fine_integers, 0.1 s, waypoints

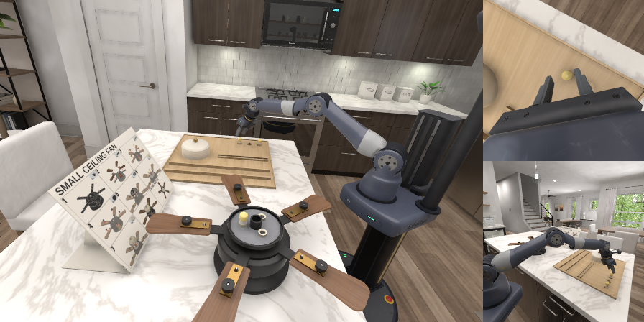R 407 -684 80, 16 -43 -89, -95 -32 -1, 42. Base. Camera 1001 517 614, -40 -78 -47, -90 42 7
40742,-68359,7954,22907,-16392,5637,4250,0,0,0

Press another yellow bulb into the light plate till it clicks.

40488,-68936,7870,22863,-16410,5662,4250,-21,-19,1
